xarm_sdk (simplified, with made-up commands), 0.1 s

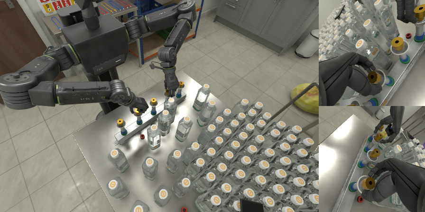R 448 -41 171, -4 -16 -99, 28 95 -16, 36, tips 12 14 104, 19 63 105, 5 63 105, -8 34 55, -18 33 49. L 447 157 169, -16 4 -99, -95 28 16, 36, tips 12 -15 104, 20 -64 105, 6 -63 105, -8 -34 55, -18 -33 49. Base. Camera 831 -242 823, -43 38 -82, 64 77 3
right.set_servo_cartesian([448.0, -41.2, 170.9, -170.8, 0.5, 163.7])
right.set_gripper_position(381)
right.move_thumb(12.5, 14.5, 104.3)
right.move_index(19.5, 63.2, 104.9)
right.move_middle(4.8, 63.1, 105.0)
right.move_ring(-7.9, 33.6, 55.0)
right.move_little(-18.0, 32.5, 49.2)
left.set_servo_cartesian([447.2, 157.5, 169.2, 170.7, -0.3, -106.3])
left.set_gripper_position(379)
left.move_thumb(12.4, -15.1, 104.3)
left.move_index(19.7, -63.7, 105.2)
left.move_middle(5.6, -63.5, 104.9)
left.move_ring(-8.1, -33.8, 54.9)
left.move_little(-18.2, -33.1, 49.5)
base.move(0.0, 0.0, 0.0)

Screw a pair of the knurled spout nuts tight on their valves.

right.set_servo_cartesian([448.5, -41.3, 170.2, -171.8, 0.2, 202.2])
right.set_gripper_position(379)
right.move_thumb(12.7, 14.3, 104.3)
right.move_index(19.4, 63.3, 104.9)
right.move_middle(4.8, 63.2, 105.0)
right.move_ring(-7.9, 33.6, 55.1)
right.move_little(-17.8, 32.6, 49.4)
left.set_servo_cartesian([449.5, 157.2, 169.5, 171.7, 0.0, -67.3])
left.set_gripper_position(375)
left.move_thumb(12.2, -14.9, 104.3)
left.move_index(19.7, -63.6, 105.2)
left.move_middle(5.6, -63.5, 104.8)
left.move_ring(-8.1, -33.8, 55.9)
left.move_little(-17.4, -33.0, 49.9)
base.move(0.0, -0.1, 0.0)
